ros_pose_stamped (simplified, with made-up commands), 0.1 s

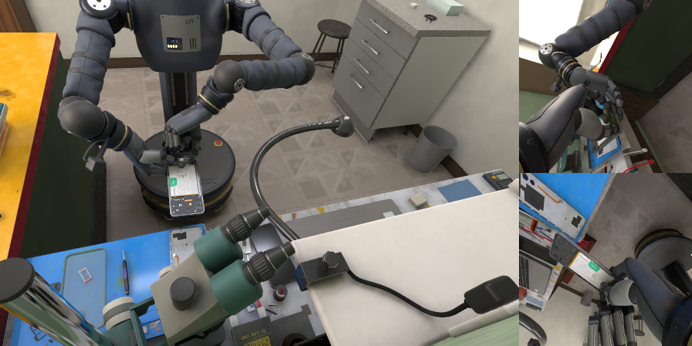R 609 -78 891, 7 99 -14, -5 -14 -99, 3, tips 20 56 118, 21 71 129, 5 75 126, -9 78 116, -30 64 111. L 595 -74 893, 39 -10 -91, 5 100 -9, 21, tips 16 -23 126, 21 -75 127, 6 -43 74, -10 -40 66, -21 -39 60. Camera 1109 -124 1427, -59 31 -74, 31 94 14
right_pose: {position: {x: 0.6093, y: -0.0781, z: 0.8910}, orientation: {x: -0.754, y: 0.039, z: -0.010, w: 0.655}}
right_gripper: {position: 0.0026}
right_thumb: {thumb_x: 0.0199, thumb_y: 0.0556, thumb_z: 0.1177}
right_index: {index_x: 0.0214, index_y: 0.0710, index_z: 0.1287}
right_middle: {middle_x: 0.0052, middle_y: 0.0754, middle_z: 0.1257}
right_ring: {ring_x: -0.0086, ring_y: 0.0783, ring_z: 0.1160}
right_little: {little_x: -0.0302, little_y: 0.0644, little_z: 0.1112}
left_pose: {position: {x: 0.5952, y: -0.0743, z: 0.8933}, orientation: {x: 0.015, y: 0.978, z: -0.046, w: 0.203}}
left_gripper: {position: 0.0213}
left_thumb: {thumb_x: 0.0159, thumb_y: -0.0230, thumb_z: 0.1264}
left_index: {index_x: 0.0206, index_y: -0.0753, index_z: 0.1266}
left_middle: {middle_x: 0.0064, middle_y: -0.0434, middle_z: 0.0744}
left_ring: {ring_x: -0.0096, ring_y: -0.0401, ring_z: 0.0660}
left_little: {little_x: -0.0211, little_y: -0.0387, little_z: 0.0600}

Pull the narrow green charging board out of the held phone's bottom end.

right_pose: {position: {x: 0.6094, y: -0.0786, z: 0.8916}, orientation: {x: -0.755, y: 0.037, z: -0.011, w: 0.655}}
right_gripper: {position: 0.0000}
right_thumb: {thumb_x: 0.0213, thumb_y: 0.0725, thumb_z: 0.1065}
right_index: {index_x: 0.0204, index_y: 0.0475, index_z: 0.1228}
right_middle: {middle_x: 0.0044, middle_y: 0.0755, middle_z: 0.1248}
right_ring: {ring_x: -0.0080, ring_y: 0.0790, ring_z: 0.1159}
right_little: {little_x: -0.0301, little_y: 0.0644, little_z: 0.1112}
left_pose: {position: {x: 0.5949, y: -0.0741, z: 0.8934}, orientation: {x: 0.015, y: 0.978, z: -0.046, w: 0.202}}
left_gripper: {position: 0.0063}
left_thumb: {thumb_x: 0.0172, thumb_y: -0.0280, thumb_z: 0.1254}
left_index: {index_x: 0.0205, index_y: -0.0675, index_z: 0.1255}
left_middle: {middle_x: 0.0064, middle_y: -0.0434, middle_z: 0.0745}
left_ring: {ring_x: -0.0096, ring_y: -0.0401, ring_z: 0.0655}
left_little: {little_x: -0.0208, little_y: -0.0386, little_z: 0.0600}
